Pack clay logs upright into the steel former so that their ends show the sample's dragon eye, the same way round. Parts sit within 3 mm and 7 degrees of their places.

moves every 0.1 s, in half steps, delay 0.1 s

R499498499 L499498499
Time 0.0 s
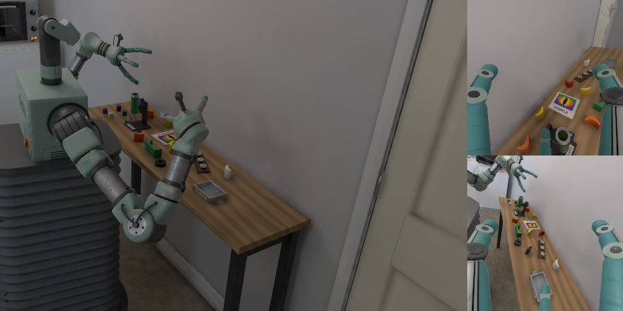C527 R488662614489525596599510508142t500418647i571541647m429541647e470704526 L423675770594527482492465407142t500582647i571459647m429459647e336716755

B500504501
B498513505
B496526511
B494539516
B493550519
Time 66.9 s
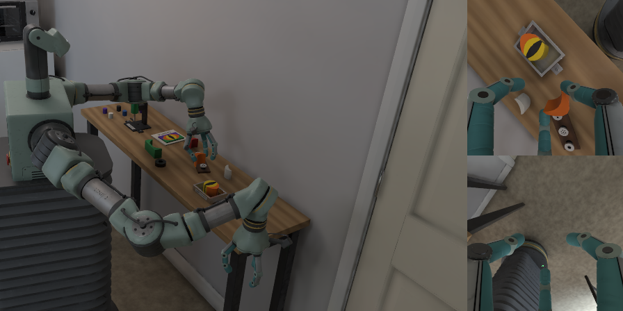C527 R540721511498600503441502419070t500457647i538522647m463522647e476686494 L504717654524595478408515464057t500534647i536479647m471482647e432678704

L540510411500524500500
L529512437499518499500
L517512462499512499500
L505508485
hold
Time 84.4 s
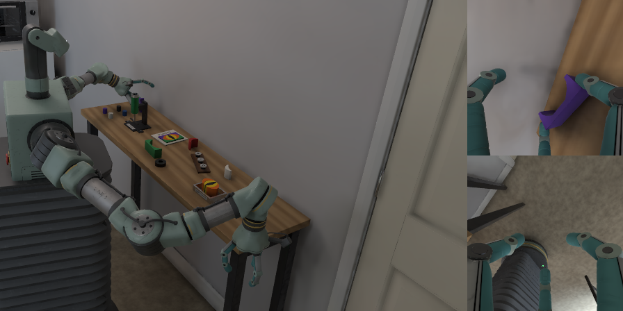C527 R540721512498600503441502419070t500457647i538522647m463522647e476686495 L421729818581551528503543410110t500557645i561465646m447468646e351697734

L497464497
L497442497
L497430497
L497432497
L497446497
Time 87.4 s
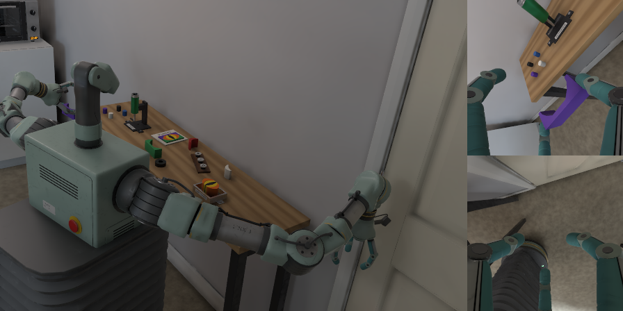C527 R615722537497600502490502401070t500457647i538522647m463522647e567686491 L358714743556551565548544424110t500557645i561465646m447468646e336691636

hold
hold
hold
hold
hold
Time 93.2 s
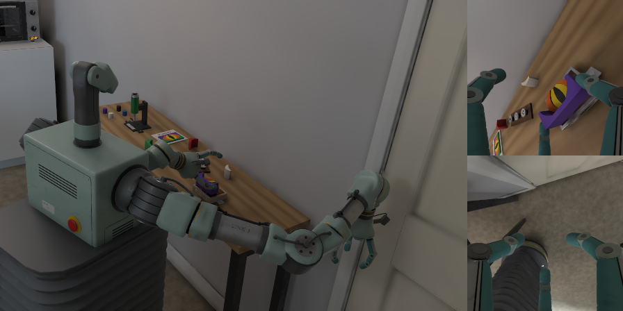C527 R614721538497600502490502401070t500457647i538522647m463522647e567686491 L509723638567552553536540416110t500557645i561465646m447468646e415732628

L496504501
L494502503
L496502501501500501500e497494508
L497502500503500503500
L499502499504500504500t500504502m503504500
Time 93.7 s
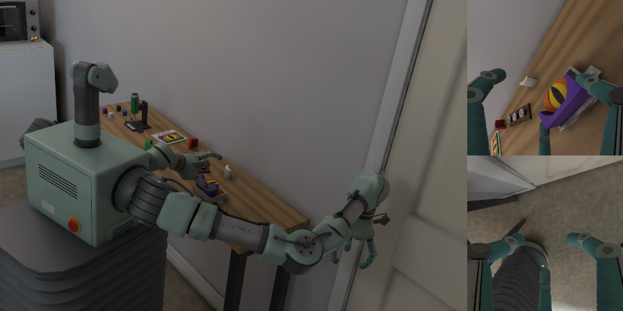C527 R614722538497600502490502401070t500457647i538522647m463522647e567686491 L509725639567552553535541416110t500558645i561465646m447468646e414731628

L497502497505500506500t500505503m504505501
L499500496t500504503m505506501
L499498496504500502500t500498502m505506501
Lt500492501
Lt500487498m504503500
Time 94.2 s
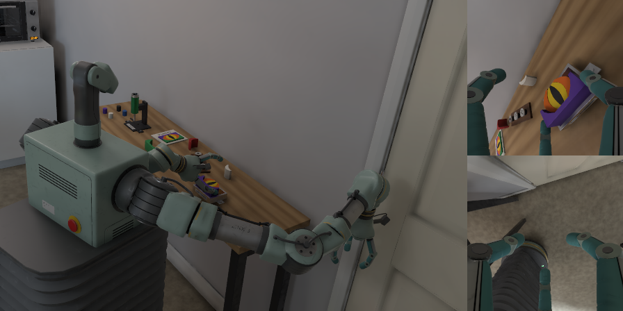C527 R614721538497600502490502401070t500457647i538522647m463522647e567686491 L509725638565552555534544417113t500565648i561465646m449471647e415731628

hold
Lm500500499
L496498501m501502500
L493504501500502497500m503504500
L490508501499502493500m506507500
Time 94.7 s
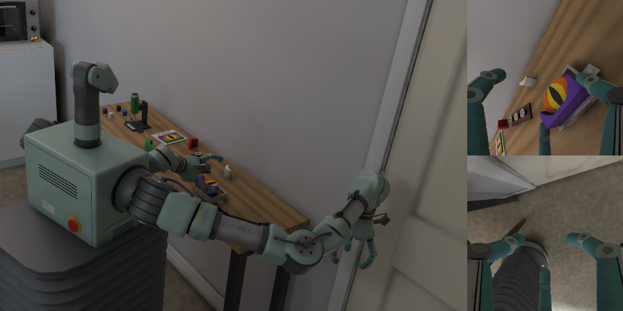C527 R614722537497600502490502401070t500457647i538522647m463522647e567686491 L509725638566552555534544417111t500558646i561465646m445468646e415732628

L491512503m509509501
L494512503m511511501
L496508501
hold
hold
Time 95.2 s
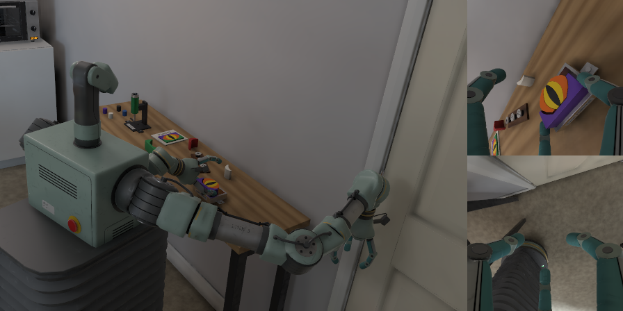C527 R614722538497600502490502401070t500457647i538522647m463522647e567686491 L509728638568550554535543417111t500560646i561465646m448469647e411733628

hold
L497498500t500496500m500501500
Lt500499500m499500500
L497500500t500501500i501499500m499499500
Lt500503500i503498500m498499500
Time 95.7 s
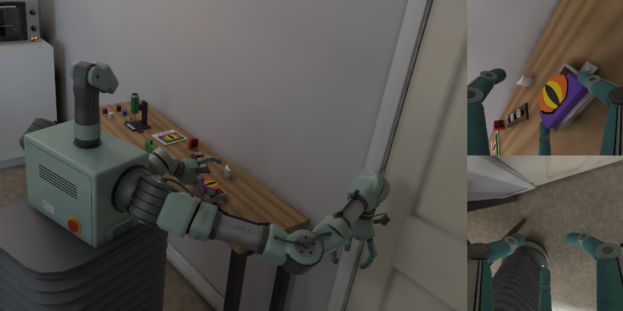C527 R614722538497600502490502401070t500457647i538522647m463522647e567686491 L509728638567550554535543417112t500561646i561465646m448468646e411733628

L497498500t500504500i504498500m497499500
Lt500507500i504498500m493497500
L499492499t500506500i501500500m493497500
L497486497i497502500m495498500
L497474497i495503500
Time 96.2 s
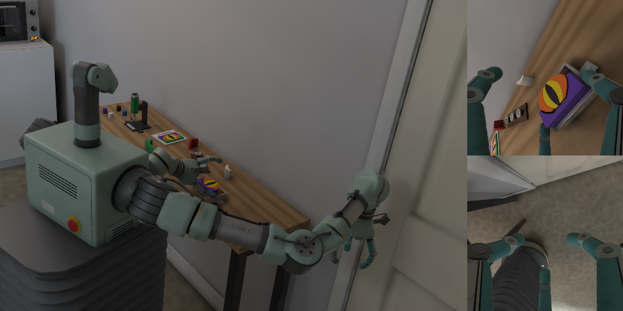C527 R614721538497600502490502401070t500457647i538522647m463522647e567686491 L509728638567550554535543417125t500569646i565462646m441465647e412733628

L496460501e518482510
L488446514496500504500e519470520
L475438532493502510500
L456452558485502519500
L438472580479502525500
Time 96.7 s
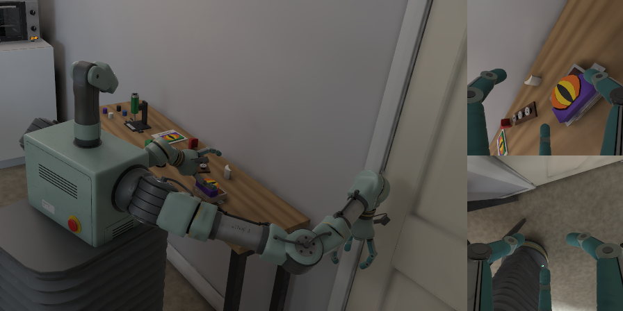C527 R614721538497600502490502401070t500457647i538522647m463522647e567686491 L506718642566554552532542415123t500570646i560465646m440465647e414726633

L429490597476502530500
L425496601475504532500
L423498602474504533500
L423500602474504533500
L423500602474504533500
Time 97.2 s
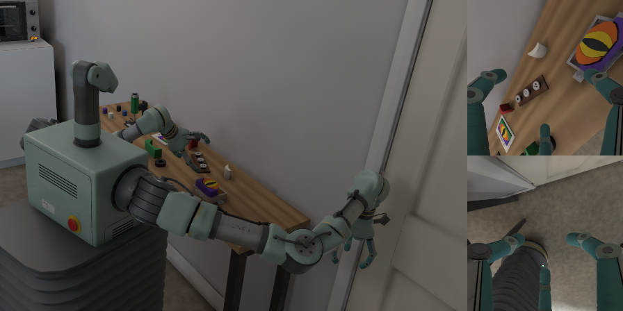C527 R614721538497600502490502401070t500457647i538522647m463522647e567686491 L491717662552576540522533408123t500570646i560465646m440465647e405715644

L423500602474504533500
L423500602475504535500
L423502602475502535500e509434524
L425502604476502536500e528436518
L428502601476502533500e543436514
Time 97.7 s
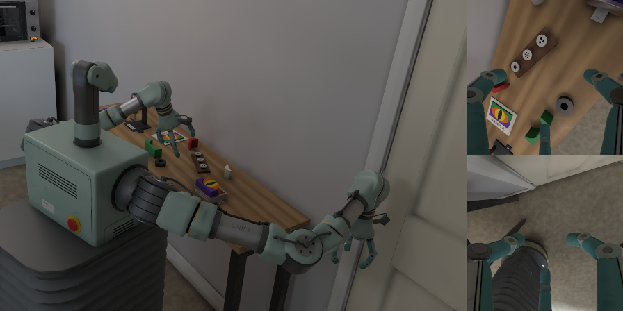C527 R614721538497600502490502401070t500457647i538522647m463522647e567686491 L472718688527595518512516402123t500570646i560465646m440465647e400695653

L434502590479504530500
L440502579484502526500
L450502566487502524500
L459500552488500519500
L469500534491500514500
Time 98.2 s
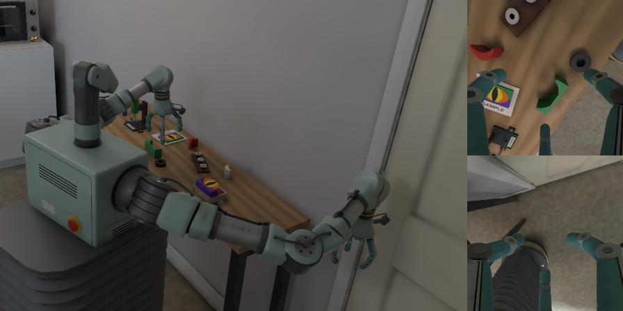C527 R614721538497600502490502401070t500457647i538522647m463522647e567686491 L459719707507600504507503400123t500570646i560465646m440465647e409682655

L483500516
L490500504
hold
hold
hold
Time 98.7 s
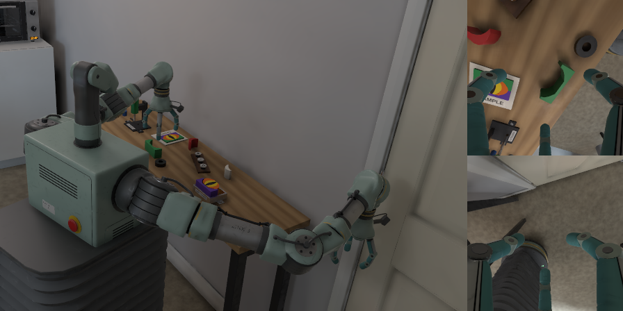C527 R614721538497600502490502401070t500457647i538522647m463522647e567686491 L455720712500600499507499400123t500570646i560465646m440465647e417674653

hold
L497498494
L497498491
L496498490
hold
hold
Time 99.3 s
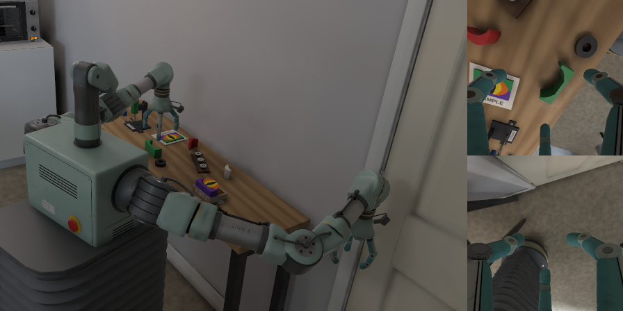C527 R614722538497600502490502401070t500457647i538522647m463522647e567686491 L455720711500600500507500400123t500570646i560465646m440465647e417675653

hold
L496510496
L496526496
L495548494
L493560496
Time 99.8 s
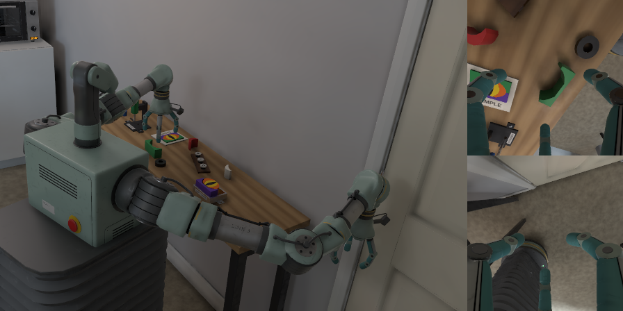C527 R614721538497600502490502401070t500457647i538522647m463522647e567686491 L455723711500600500507500400123t500570646i560465646m440465647e416677653

L494560497
L496548496
L497530494
L496516496
hold
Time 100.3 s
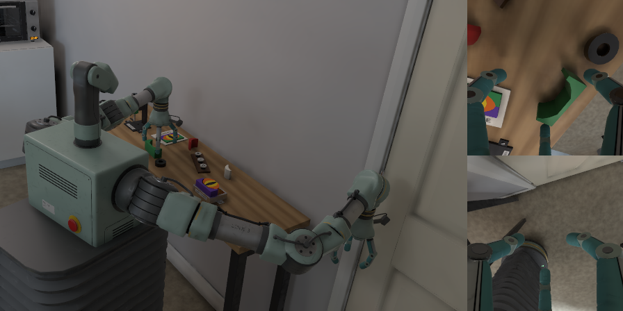C527 R614721538497600502490502401070t500457647i538522647m463522647e567686491 L455735711500600500507500400123t500570646i560465646m440465647e415684653

hold
hold
Lt500491501m509505500
Lt500490501
L496498496
Lt500497500
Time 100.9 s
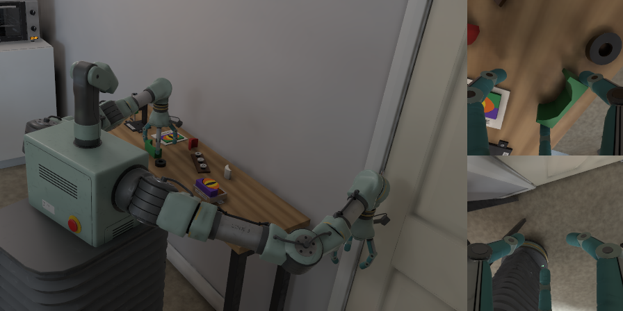C527 R614721538497600502490502401070t500457647i538522647m463522647e567686491 L455735711500600500507500400112t500561647i560465646m447468647e415684653

Lt500493498m503503500
Lt500492498m504505500
Lt500491498m505506500
Lt500489498m506509500
Lt500488499m508511500
Lt500488500m510513500
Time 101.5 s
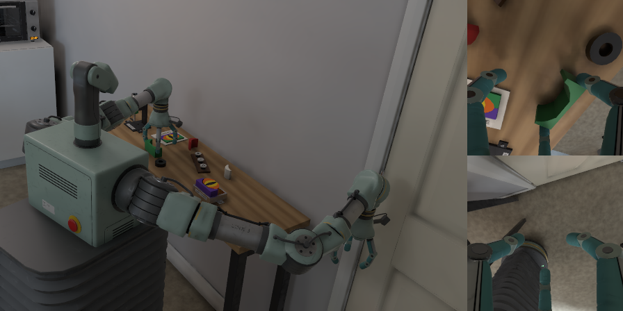C527 R614721538497600502490502401070t500457647i538522647m463522647e567686491 L455736711500600500507500400110t500557645i560465646m446467646e415684653

hold
hold
L496478496
L497458494
L499430493500504500500
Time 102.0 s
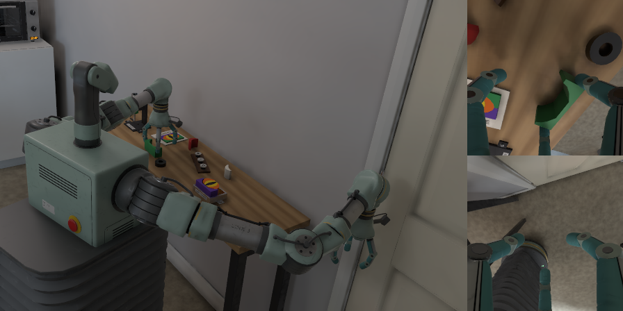C527 R614722538497600502490502401070t500457647i538522647m463522647e567686491 L455734711500600500507500400110t500556645i560465646m445467646e415683653

L500418489500508500500
L508424482500518500500
L514448474500526500500
L519474465500536500500
L522488462500542500500
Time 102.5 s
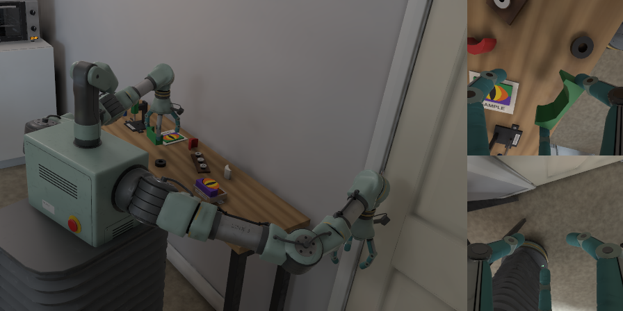C527 R614721537497600502490502401070t500457647i538522647m463522647e567686491 L457719708500600500494500400110t500556645i560465646m445467646e415679654

L524496461500544500500
L524496461500544500500
L524496461500544500500e501500501
L524496461499546501500e500492500
L524496461500546500500e497490503
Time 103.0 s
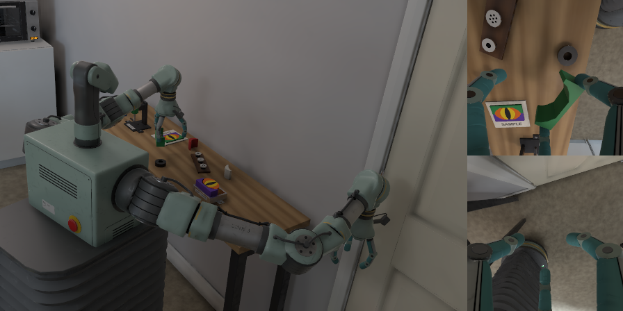C527 R614721538497600502490502401070t500457647i538522647m463522647e567686491 L464719700500600500459500409110t500556645i560465646m445467646e414681654

L524496461499544499500e503496500
L525496463499544499500e507496499
L525496463499544499500e513496499
L525496463500544500500e511496498
L525496463500544500500e519500496
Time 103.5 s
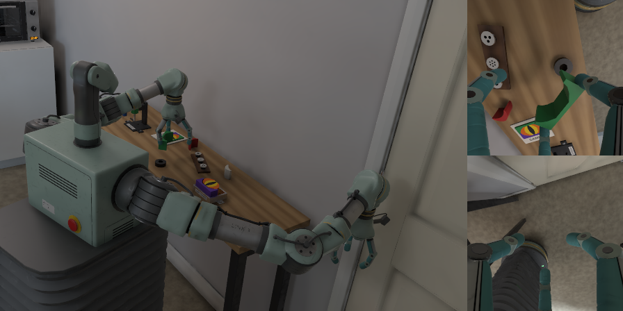C527 R614722538497600502490502401070t500457647i538522647m463522647e567686491 L470719691500600500429500430110t500556645i560465646m445467646e414680654

L525496463500544500500e521506494
L525498463500544500500e520502495
L525498463500544500500e514498495
L525496463499546499500e521496496
L525496463499546499500
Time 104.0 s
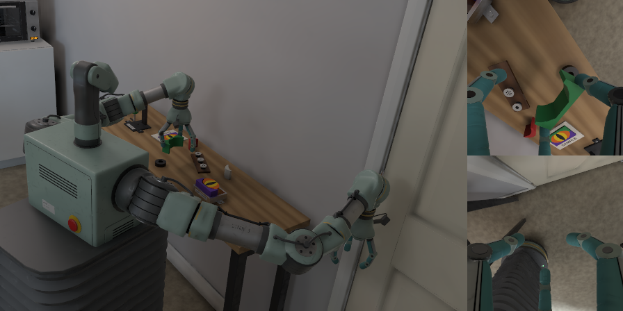C527 R614722538497600502490502401070t500457647i538522647m463522647e567686491 L477719683500600500409500459110t500556645i560465646m445467646e416680653

L525496463500544500500
L527498464500544500500e521494494
L525498465500544500500e521494494
L525496465500544500500e524500491
L525496463500544500500e526504489
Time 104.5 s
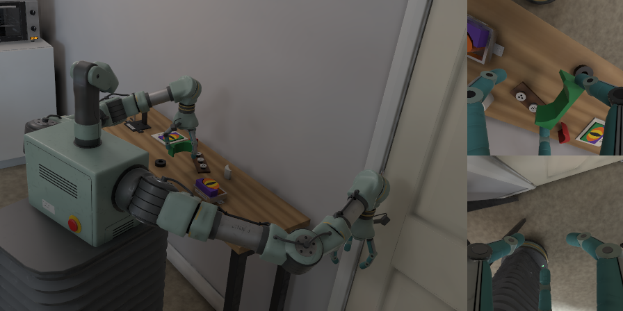C527 R614721538497600502490502401070t500457647i538522647m463522647e567686491 L483719675500600500400500491110t500556645i560465646m445467646e419679652

L525496463500544500500e524498491
L524496464500544500500
L525496463500544500500
L525496463500546500500
L527496464500546500500e529502487
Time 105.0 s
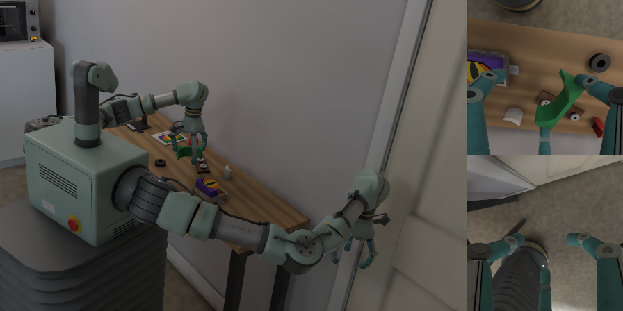C527 R614722538497600502490502401070t500457647i538522647m463522647e567686491 L489718667500600500404500527110t500556645i560465646m445467646e424679651

L527496464500544500500e529500487
L525496465500544500500e530504485
L524498464499544499500e529504487
L524498464499544499500e529502487
L524496464501544499500e530494488
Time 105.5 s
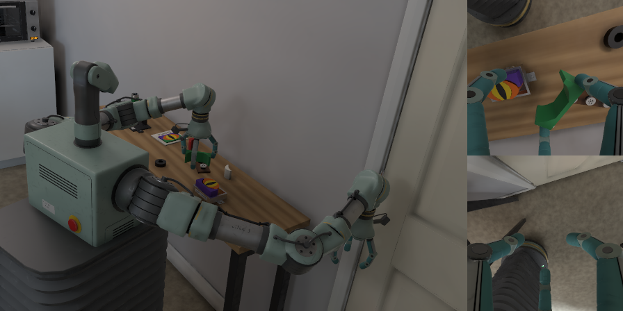C527 R614722538497600502490502401070t500457647i538522647m463522647e567686491 L496719659500600500420500560110t500556645i560465646m445467646e429680648

L525496463501544499500e534502484
L525496463501544499500
L525500463500546500500
L527500464500544500500e532500481
L527500464500544500500e532498481
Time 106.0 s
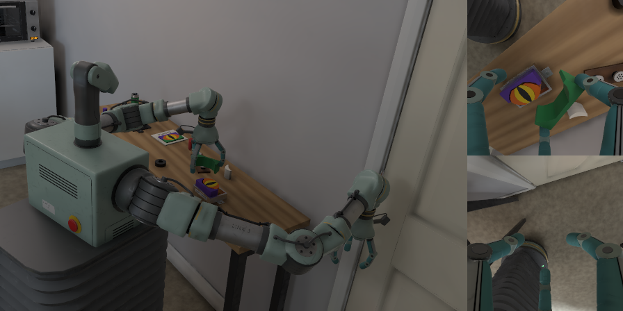C527 R614721538497600502490502401070t500457647i538522647m463522647e567686491 L503719649500600500450500587110t500556645i560465646m445467646e436680644

L525500465500544500500
L522506465499542499500
L519508471499538499500
L513512476501528499500e519512485
L506512486501516499500e514504492
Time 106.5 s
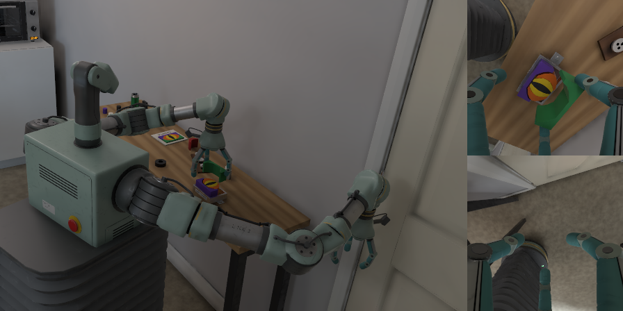C527 R614722538497600502490502401070t500457647i538522647m463522647e567686491 L509720642500600500479500598110t500556645i560465646m445467646e441682641

L502508493
L497502497499502499500
hold
L496496498
hold
